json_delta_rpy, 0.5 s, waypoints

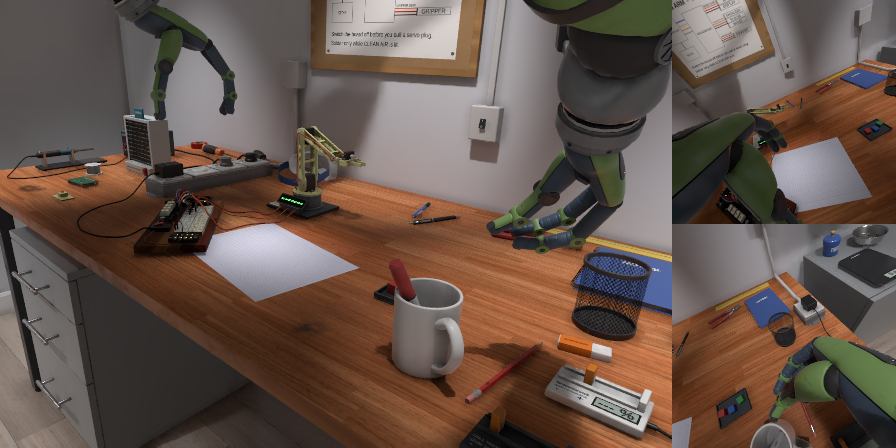R 751 -314 930, 7 66 -74, 71 -56 -43, 15, tips 15 26 147, 23 56 144, 6 57 143. L 673 178 1022, 0 -17 -98, -100 0 0, 104, tips 15 19 143, 23 -100 144, 6 -100 144. Camera 240 -502 1110, 71 62 -33, 67 -75 2

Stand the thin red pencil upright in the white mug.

{"right": {"position": {"x": 13.4, "y": -10.6, "z": -15.2}, "rotation": {"roll": -14.6, "pitch": 8.2, "yaw": -20.8}, "thumb": {"thumb_x": 0.1, "thumb_y": 0.0, "thumb_z": 0.2}, "index": {"index_x": 0.0, "index_y": 0.2, "index_z": 0.1}, "middle": {"middle_x": 0.0, "middle_y": 0.2, "middle_z": 0.3}}, "left": {"position": {"x": 0.1, "y": -0.4, "z": 0.1}, "thumb": {"thumb_x": 0.0, "thumb_y": 0.9, "thumb_z": -0.1}, "index": {"index_x": 0.0, "index_y": -0.2, "index_z": 0.0}, "middle": {"middle_x": -0.1, "middle_y": -0.7, "middle_z": 0.0}}}
